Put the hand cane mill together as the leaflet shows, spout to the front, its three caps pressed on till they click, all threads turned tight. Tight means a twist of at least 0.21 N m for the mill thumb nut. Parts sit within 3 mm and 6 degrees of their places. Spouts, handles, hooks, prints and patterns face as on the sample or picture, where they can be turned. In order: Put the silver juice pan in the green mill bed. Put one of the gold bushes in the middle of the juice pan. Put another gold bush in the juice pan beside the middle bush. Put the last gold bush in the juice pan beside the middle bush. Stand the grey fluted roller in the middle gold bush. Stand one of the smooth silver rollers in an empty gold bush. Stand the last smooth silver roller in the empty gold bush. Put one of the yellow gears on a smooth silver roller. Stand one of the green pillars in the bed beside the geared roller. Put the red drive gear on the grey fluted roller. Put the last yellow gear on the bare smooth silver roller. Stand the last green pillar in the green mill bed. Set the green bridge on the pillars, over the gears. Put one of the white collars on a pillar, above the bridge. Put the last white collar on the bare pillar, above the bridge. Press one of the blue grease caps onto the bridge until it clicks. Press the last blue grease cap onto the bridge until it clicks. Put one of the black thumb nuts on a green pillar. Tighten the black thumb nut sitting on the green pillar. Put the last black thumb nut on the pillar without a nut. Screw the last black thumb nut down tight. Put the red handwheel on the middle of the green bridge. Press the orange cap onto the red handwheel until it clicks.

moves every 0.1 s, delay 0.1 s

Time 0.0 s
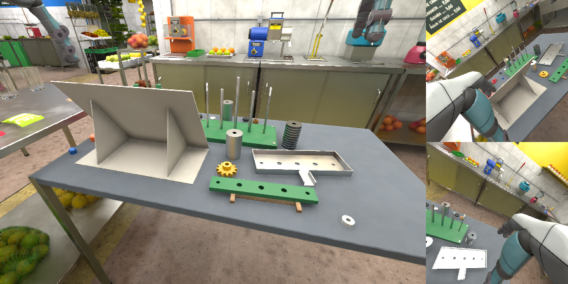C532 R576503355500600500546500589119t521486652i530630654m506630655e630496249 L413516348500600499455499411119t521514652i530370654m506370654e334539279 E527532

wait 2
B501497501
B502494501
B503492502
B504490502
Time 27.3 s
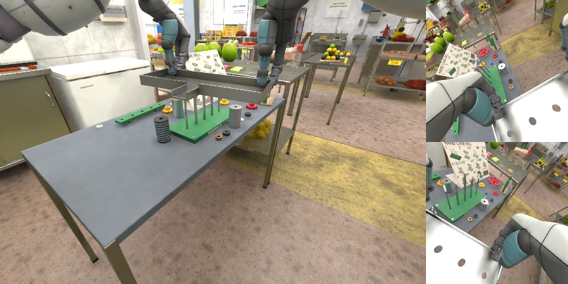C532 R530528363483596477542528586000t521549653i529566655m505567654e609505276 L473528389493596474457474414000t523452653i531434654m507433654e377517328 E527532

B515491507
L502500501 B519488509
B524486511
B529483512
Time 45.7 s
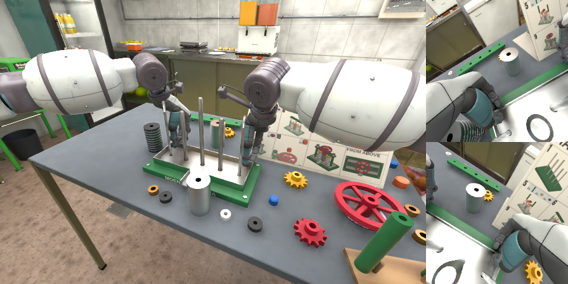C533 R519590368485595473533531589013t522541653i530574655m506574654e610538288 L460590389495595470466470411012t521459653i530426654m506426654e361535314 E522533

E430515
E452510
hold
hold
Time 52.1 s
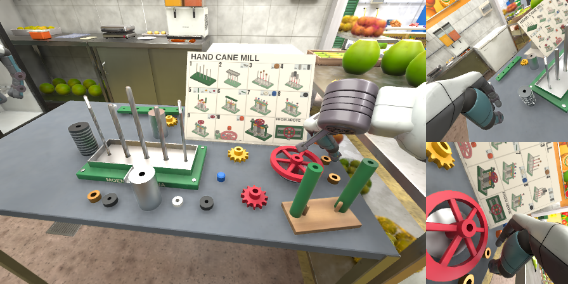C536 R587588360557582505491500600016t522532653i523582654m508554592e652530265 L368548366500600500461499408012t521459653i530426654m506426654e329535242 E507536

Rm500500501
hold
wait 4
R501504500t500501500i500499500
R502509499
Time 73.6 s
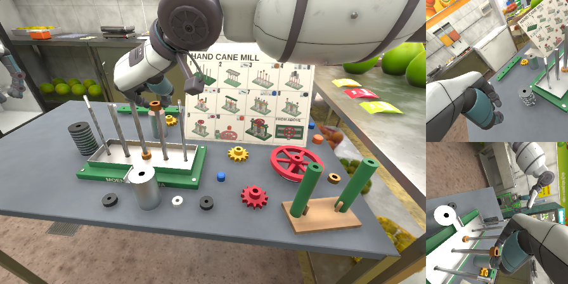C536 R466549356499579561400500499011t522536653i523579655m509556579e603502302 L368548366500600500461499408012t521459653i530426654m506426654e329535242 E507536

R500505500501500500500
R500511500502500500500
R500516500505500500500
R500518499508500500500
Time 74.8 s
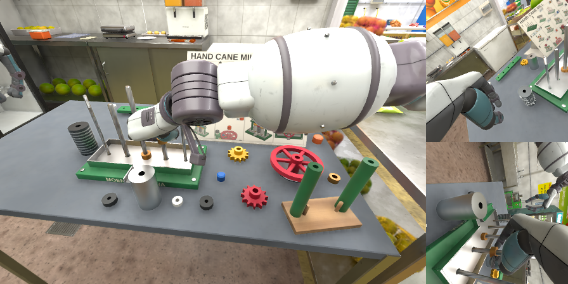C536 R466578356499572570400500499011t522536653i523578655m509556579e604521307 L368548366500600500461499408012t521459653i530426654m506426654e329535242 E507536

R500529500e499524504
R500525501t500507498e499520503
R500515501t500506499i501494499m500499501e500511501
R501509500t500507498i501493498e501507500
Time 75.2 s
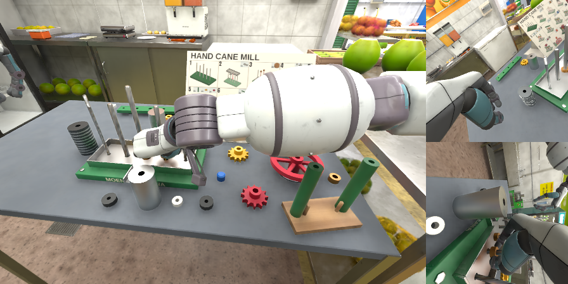C536 R466589356499572570400500499011t522536653i523578655m509556579e604529308 L368548366500600500461499408012t521459653i530426654m506426654e329535242 E508536

R500504501t500506499i501494499e501502500
hold
R500500500
Rt500508498i501492498
Rt500506498i501493498m500500499
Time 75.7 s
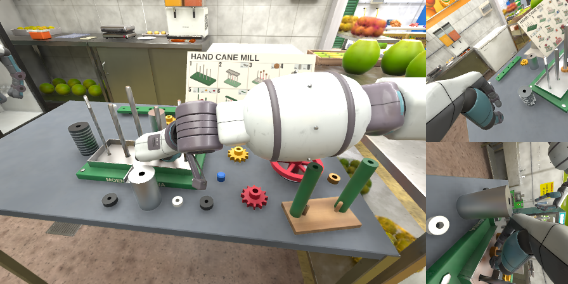C536 R466590356499572570400500499011t522536653i523579655m509555580e604530308 L368548366500600500461499408012t521459653i530426654m506426654e330535242 E507536

Rt500502500i500498500m500500499
R500499501t500499500i500501500m500500501
Rt500499500m500500501
Rt500499500i500501500
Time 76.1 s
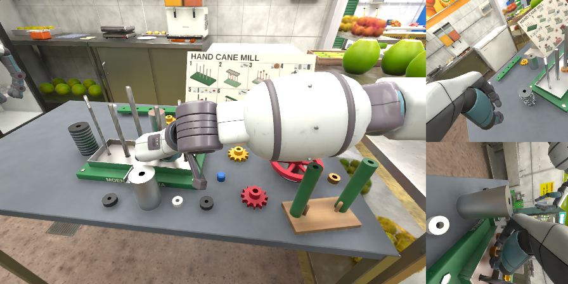C536 R466590356499572570400500499012t522535653i523580655m509555580e604530308 L368548366500600500461499408012t521459653i530426654m506426654e330535242 E507536

Rt500499500i500501500
Rt500496500i500503500
Rt500495500i499505499m500499504
Rt500496500m500500507
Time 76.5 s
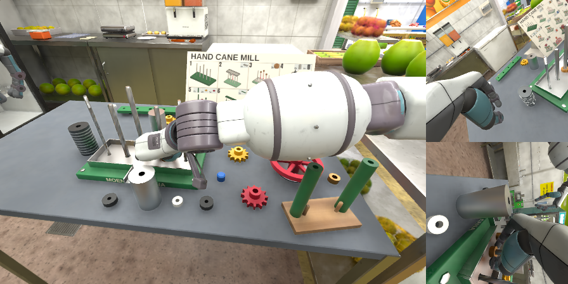C536 R466590356499572570400500499016t522533653i523582655m509555580e604530308 L368548366500600500461499408012t521459653i530426654m506426654e329535242 E507536

Rt500499500m500500507
Ri500501500m500500507
Rm499500506
Rm500499504
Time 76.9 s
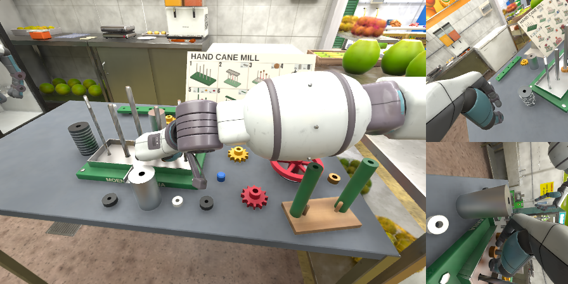C536 R466589356499572570400500499019t522530653i523586654m509554589e604530308 L368548366500600500461499408012t521459653i530426654m506426654e330535242 E507536

Rm500500503
hold
R500499499t500497500i500502500
R500494493
R501486487500501500500
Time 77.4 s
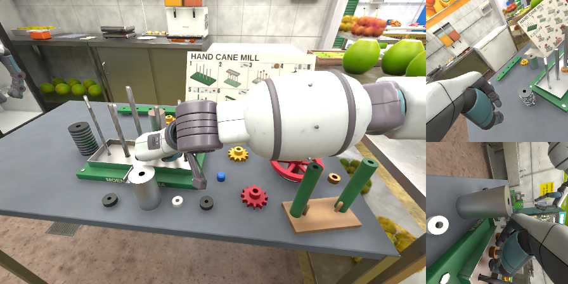C536 R466589355499572570400500499022t522529653i523587655m509554593e604529308 L368548366500600500461499408012t521459653i530426654m506426654e330535242 E507536

R506475480500504500500i499501500
R512467475500508500500e506478494
R520464477499513500500e508474492
R527463482498517501500e508474490
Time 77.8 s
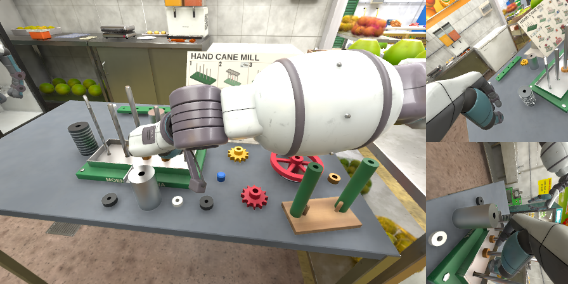C536 R471575345507572569401500510023t522528653i522588655m509554593e607521305 L368548366500600500461499408012t521459653i530426654m506426654e330535242 E508536

R530463485498519500500e508471490
R531464486499519500500e505470489
R531464486499520500500e505469488 Le500501499
R531464485498520500500e504467487
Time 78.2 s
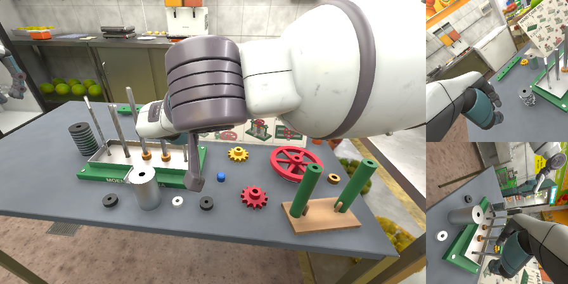C536 R485560339524573564407498537023t522528653i522588655m509554593e611509300 L368548366500600500461500408012t521459653i530426654m506426654e329535242 E507536

R531466486498520500500e504470487
R533467488498520500500e504470485
R536473489498520500500e508475484
R539477491499520500500e511481484
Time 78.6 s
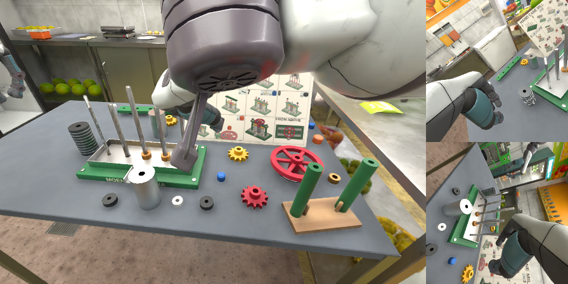C536 R500546332540575552421499562023t522528653i522588655m509554593e614497293 L368548366500600500461500408012t521459653i530426654m506426654e330535242 E507536

R541483493499520500500e514484483
R544488495498520500500
R546493496498520500500
R548498498499520500500e520499483
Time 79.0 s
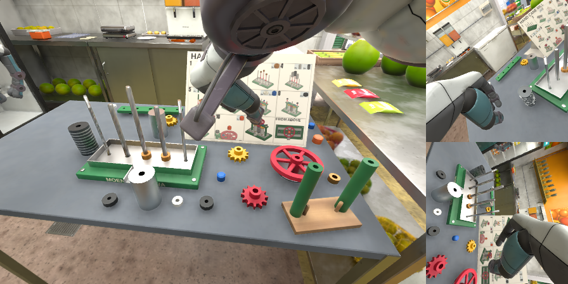C536 R519540329552577538442499582023t522528653i522588655m509554593e622494286 L368548366500600500461500408012t521459653i530426654m506426654e330535242 E507536

R548503500499520500500e520501483
R547508502499520501500e518505485
R544514504499520501500e516509489
R542519506499520501500e514512492
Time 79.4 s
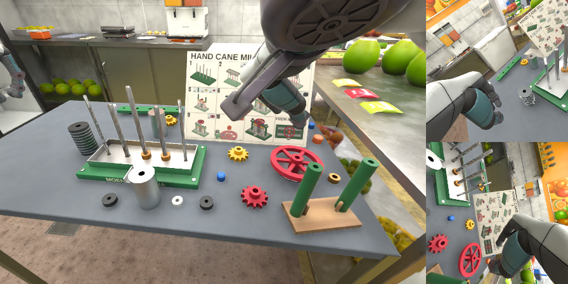C536 R539544329558579521468499595023t522528653i522588655m509554593e630496279 L368548366500600500461500408012t521459653i530426654m506426654e329535242 E507536

R539525508500519500500e513515495
R537530509500519500500e511518498
R535535511500520501500e510520500
R534538512500520501500e507521502
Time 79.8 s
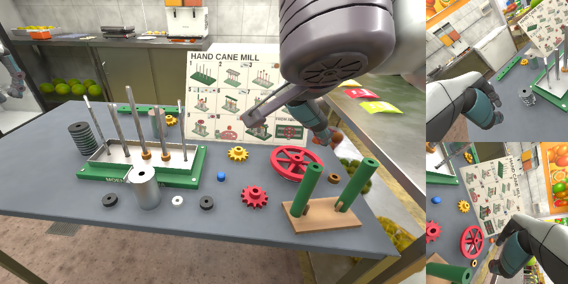C536 R556556332560580503496499600023t522528653i522588655m509554593e636504277 L368548366500600500461500408012t521459653i530426654m506426654e330535242 E507536

R534539512500519501500e508520500
R533539512500519501500e505508498
R533539512500519501500e503507499
R533538512500519501500e504512500
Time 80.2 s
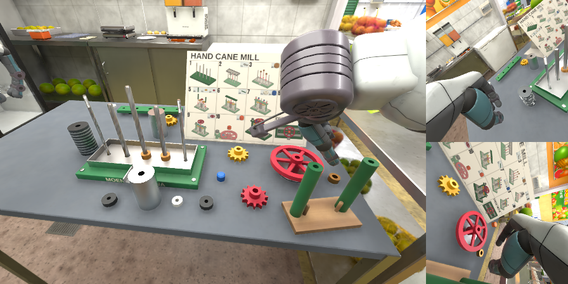C536 R570572336557581486525499597023t522528653i522588655m509554593e638509277 L368548366500600500461500408012t521459653i530426654m506426654e330535242 E508536

R532538512500518501500e503508500
R529534511500516501500e502505500
R522525508501512501500e502507500
R514517505501508501500
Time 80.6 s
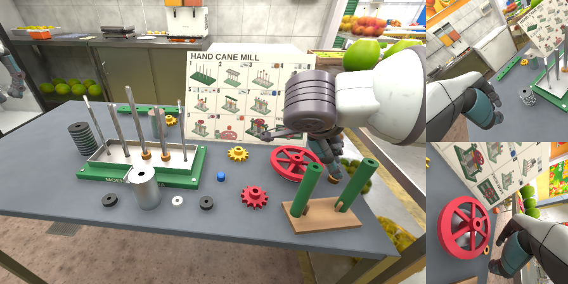C536 R582587340551582473547500588023t522528653i522588655m509554593e639513277 L368548366500600500461499408012t521459653i530426654m506426654e329535242 E507536

R507508502
hold
hold
R499500500
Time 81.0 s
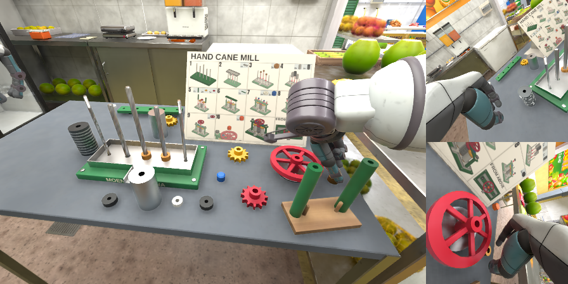C536 R584589340549582472550500587023t522528653i522588655m509554593e640514277 L368548366500600500461499408012t521459653i530426654m506426654e329535242 E508536

hold
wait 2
R501504501t500502500i500498500
R501509502t500506499i501494499m500500498
R501514502t500502500i500498500m499500500
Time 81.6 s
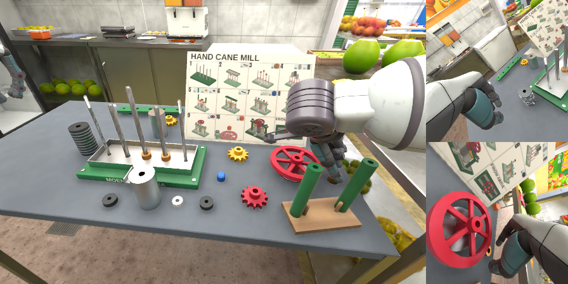C536 R584590341549582472550500587022t522529653i522587655m509554593e640516277 L368548366500600500461499408012t521459653i530426654m506426654e330535242 E507536

R501515502t500499500i500501500
R501513501500501499500m500500501
R500509500e498501503
R499505500500500500500
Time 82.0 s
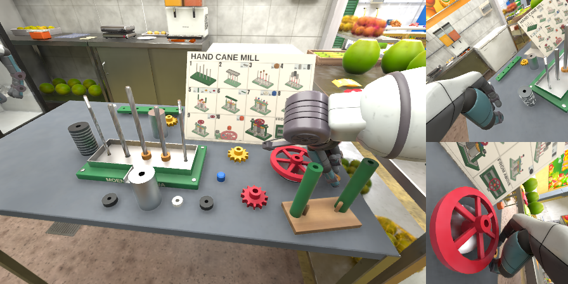C536 R584596341550582471551500586021t521529653i523586654m508554593e639518279 L368548366499600500461499408012t521459653i530426654m506426654e329535242 E507536

hold
hold
hold
Rt500502500
Rt500505500i500496500
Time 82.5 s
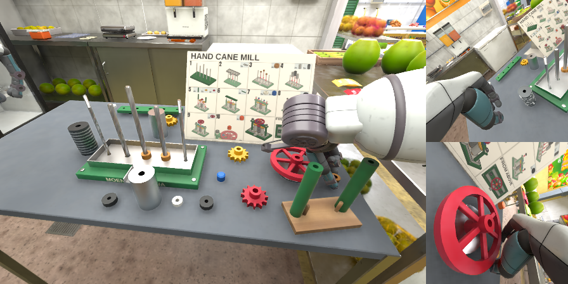C536 R584596341550582471550500586021t521529653i522587654m509554593e639517279 L368548366500600500461499408012t521459653i530426654m506426654e330535242 E508536

Rt500508500i501493500
Rt500510500i501489500
Rt500510500i502489500
R501501499t500499500i500498500
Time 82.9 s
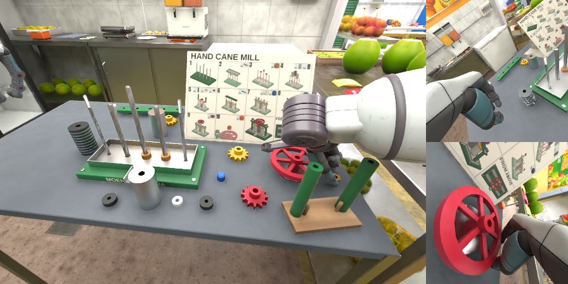C536 R584596341550582472550499586010t521537653i523581655m509554593e639517279 L368548366500600500461499408012t521459653i530426654m506426654e330535242 E507536

Rt501504498i501495498m500500498
Rt501509496i501490496m500499496
R500501500t501512496i502488496
Rt501512497i502487497m500500496
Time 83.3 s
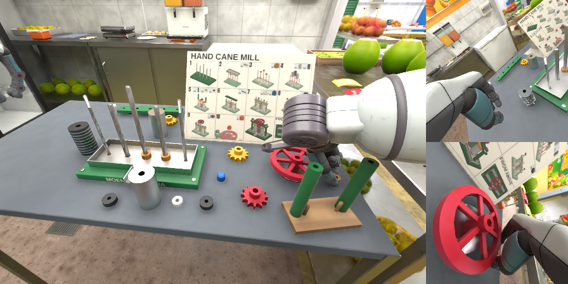C536 R584596341550582471550499586009t521537652i523579654m509554590e639517279 L368548366500600500461499408012t521459653i530426654m506426654e329535242 E508536

Ri502488497m500500496
Rm500500496
Rt502512497m500500496
R500499500
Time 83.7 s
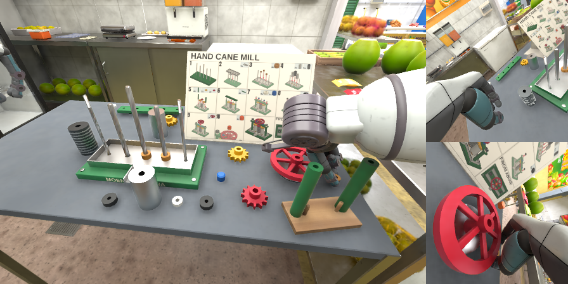C536 R584596341550582471550500586009t521538652i523579654m509554585e639517279 L368548366500600500461499408012t521459653i530426654m506426654e330535242 E507536

R500492500m500500496
R497482499500499500500t502510498i501491498m500500496
R485472497500494500500t501506499i500495499
R472466494500489500500t501504499i500496499m500501498e492480502
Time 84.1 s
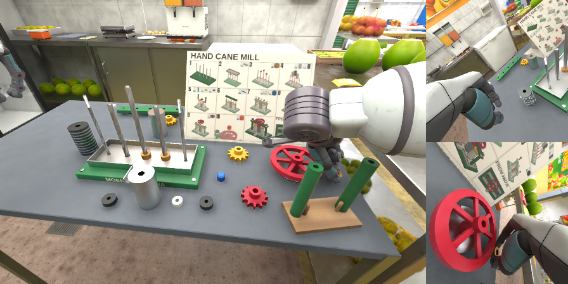C536 R581589341551582473547500588009t521537653i523580655m509554580e639515278 L368548366499600500461499408012t521459653i530426654m506426654e329535242 E507536

R463465493500486500500m500502499e487475505
R458465492499485500500t502506499i501494499e485475507
R457465491499484500500t502508498i501493498e483478508
R458465491500484500500t502509498i501491498e483479507
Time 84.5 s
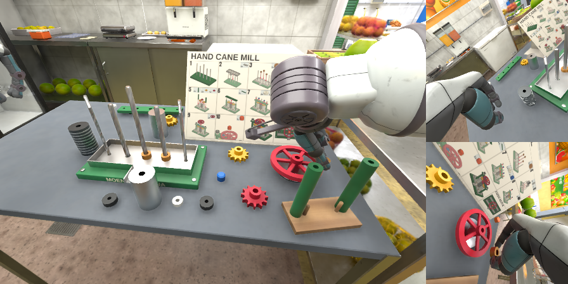C536 R564574338556582485526500597010t522537653i523580655m509556579e633504281 L368548366500600500461499408012t521459653i530426654m506426654e330535242 E507536

R458466492500484500500t501511497i501490497e484478506
R457466492499484501500t501512497i501489497m500500499e481478506
R456467493499484501500t502513497i502488497e481479506
R455470494500484500500e480481508
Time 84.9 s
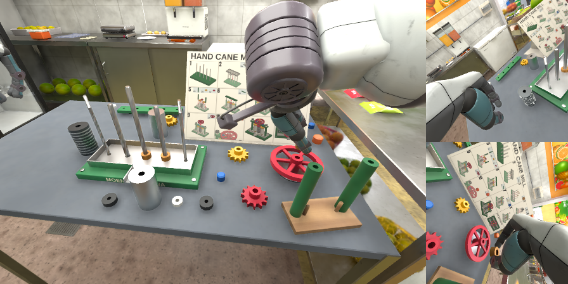C536 R546559335558582499502500600010t522538653i523579654m509556579e625495284 L368548366499600500461499408012t521459653i530426654m506426654e330535242 E507536

R453474496500484500500e476482510
R450478497500483501500e475485511
R449482499500483501500e473488513
R448486501500483501500e472490514
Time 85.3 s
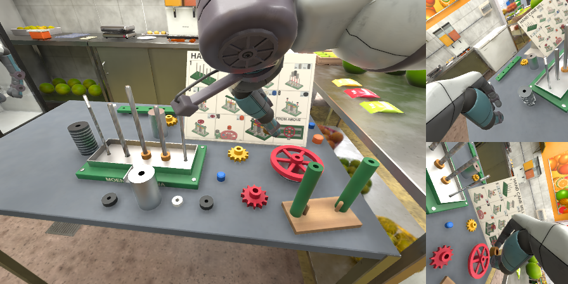C536 R524549334556581514476500597009t522538653i524579655m509556578e614488289 L368548366499600500462499408012t521459653i530426654m506426654e330535242 E507536

R447491504499484501500e470494516
R447494505499484501500e468498517
R447496506500484501500e471510522
R447497506501483501500e471520525
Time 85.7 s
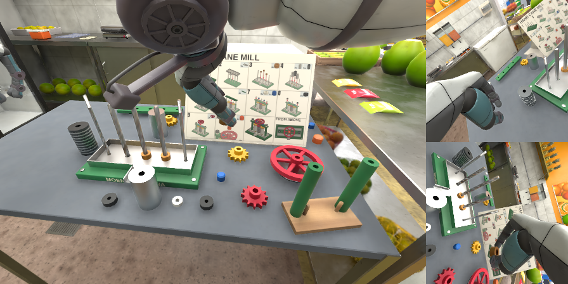C536 R501545336551582526454501589009t522538653i524579655m509556578e600487297 L368548366499600500461499408012t521459653i530426654m506426654e330535242 E507536

R447498507500483501500
R447498507500484501500
R446497507500484501500e469505514
R446498506500483501500e470504512
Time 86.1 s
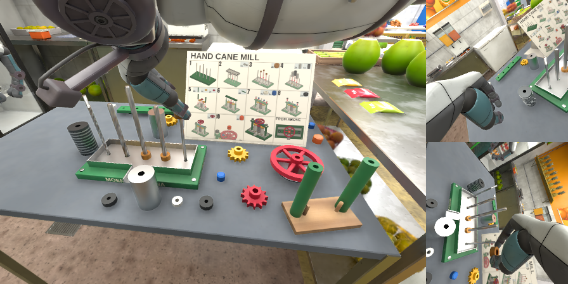C536 R477544339544582538434501575009t522538653i524579655m509556578e586491304 L368548366499600500461499408012t521459653i530426654m506426654e329535242 E508536

R447497507500483501500e470505511
R448497508501484501500e470507511
R448497508501484501500e470507510
R448497508500483501500e471508509
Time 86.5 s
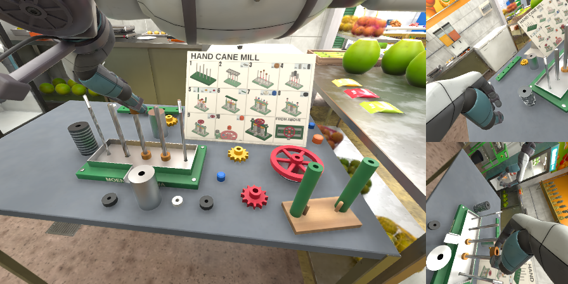C536 R453543342533582547418501557009t522538653i524579655m509556578e572493309 L368548366499600500461499408012t521459653i530426654m506426654e329535242 E508536

R451498512500483501500e475512509
R458498519500483501500e482516509
R476499532500483502500e499520508
R494501540500485502500e513523507
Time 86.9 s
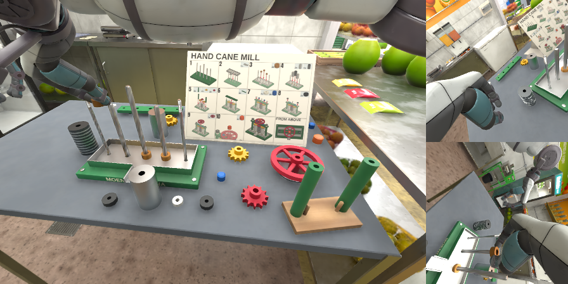C536 R435542350521582554406501534009t522538653i524579655m509556578e564498313 L368548366500600500461500408012t521459653i530426654m506426654e330535242 E508536

R504506533500489501500e514519505
R505511519500494501500
R502508508
Rt502510497i501490497
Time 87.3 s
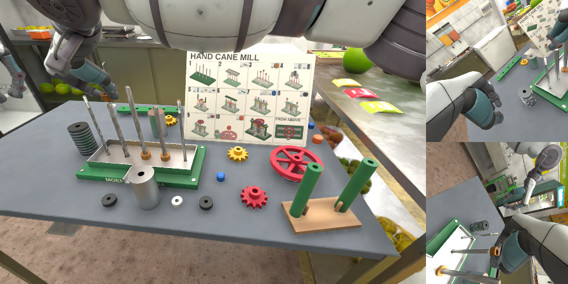C536 R436545359514582555403500524009t522538653i524579655m509556578e567505314 L368548366499600500461499408012t521459653i530426654m506426654e329535242 E508536

Rt501506499i500494499
Rt501505499i500496499
Rm500500501
hold
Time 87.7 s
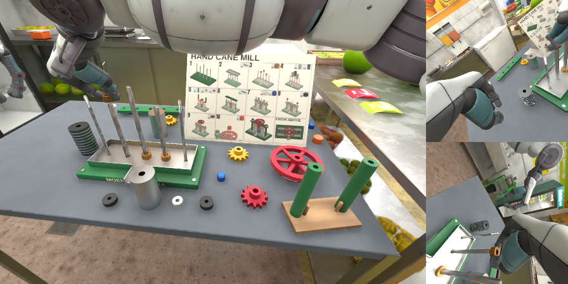C536 R436545359514582555403500524010t522537653i523580655m509556579e567505314 L368548366500600500461499408012t521459653i530426654m506426654e329535242 E508536

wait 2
R500502499501500500500
R499504498502500500500
R499504498502500500500
R499504499
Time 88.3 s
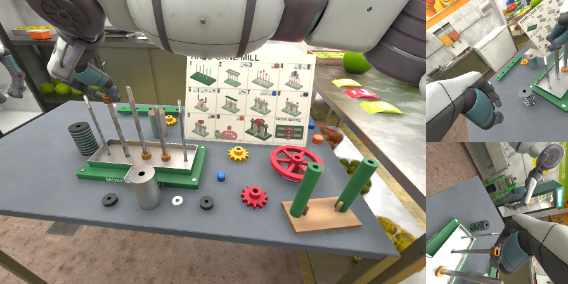C536 R436546359514581557403500524011t522537653i523580655m509556579e567505314 L368548366500600500461499408012t521459653i530426654m506426654e329535242 E508536

R500504499
R500505499
R500504500
R500504500
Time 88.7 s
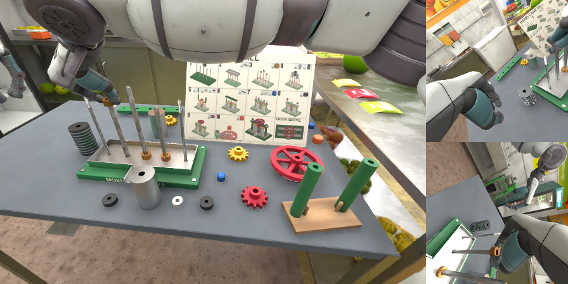C536 R436548359514581557403500524011t522537653i523580655m509556579e567506315 L368548366500600500461499408012t521459653i530426654m506426654e329535242 E507536

hold
hold
hold
R500505500501500500500
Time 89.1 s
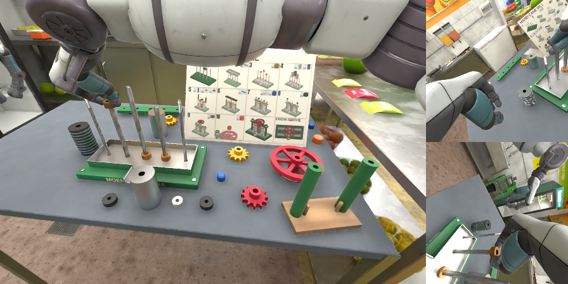C536 R436549359514581557403500524011t522537653i523580655m509556579e568507315 L368548366500600500461499408012t521459653i530426654m506426654e330535242 E507536

R500510500502500499500
R500513499505500498500
R499513498509500498500
R499514498512500497500e496498500
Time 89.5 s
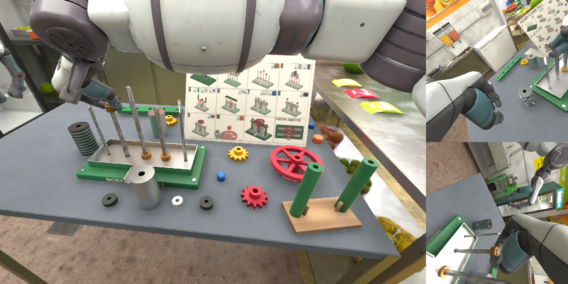C536 R436553359515577561403500524011t522537653i523580655m509556579e567508315 L368548366500600500461499408012t521459653i530426654m506426654e329535242 E508536

R500516498512500497500e496498500
R500521499
R500528500502500500500
R500532501501500500500
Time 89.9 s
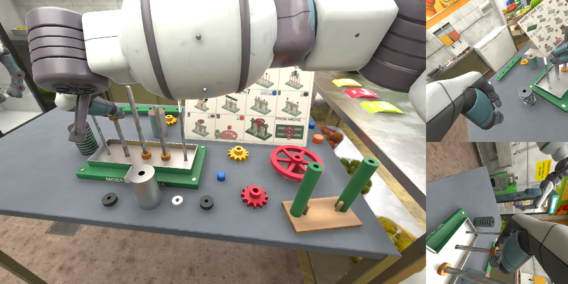C536 R436560358517568571403500524010t522537653i523580655m509556579e566511316 L368547366500600500461500408012t521459653i530426654m506426654e330535242 E507536

R500532501e498516504
R500531500
R500531500
R500533500
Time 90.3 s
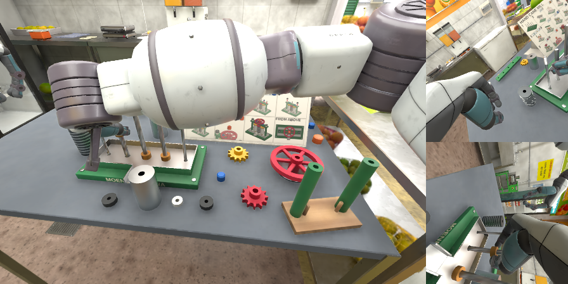C536 R436574359517568572403499524010t522537653i523580655m509556579e565520318 L368548366500600500461500408012t521459653i530426654m506426654e330535242 E507536

R500531500e498518503
R500527500
R500521500
R500514500
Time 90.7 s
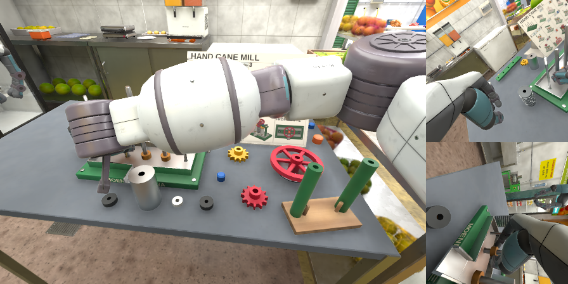C536 R436587359517568571403500524010t522537653i523580655m509556579e564527319 L368548366500600500461499408012t521459653i530426654m506426654e330535242 E507536

R500508500
hold
hold
hold
